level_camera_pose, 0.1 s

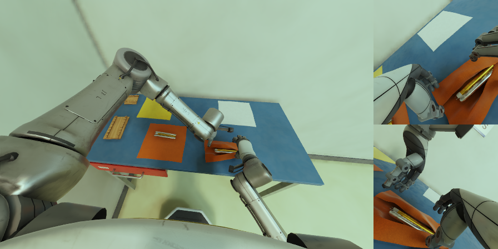R 269 615 340, 5 91 42, 9 -42 90, 64, tips 12 10 134, 25 90 135, 6 90 136, -11 90 131. L 131 615 386, -6 95 -31, -18 -32 -93, 44, tips 14 -21 134, 25 -81 135, 6 -81 135, -12 -82 132. Base. Head 6 50. Camera 799, 0 77 64, 100 0 0
R567654335505591542509458590064t500500500i500500500m500500500r500500500 L533654347494595469482468407044t500500500i500500500m500500500r500500500 B500500500 E500500

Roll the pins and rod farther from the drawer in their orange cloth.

R567656335505591542509458590060t501504500i500498500m500499500r500499500 L534657347494595469481469407044
